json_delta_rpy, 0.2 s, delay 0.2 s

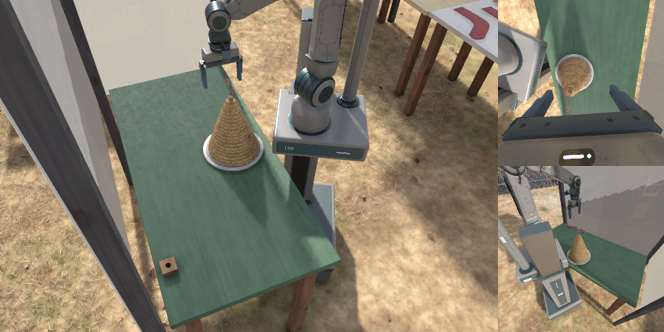R 132 -312 423, 1 0 -100, 48 -88 0, 110. Base. Camera 1192 -80 1207, -66 -9 -75, -13 99 0

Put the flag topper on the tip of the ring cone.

{"done": true}
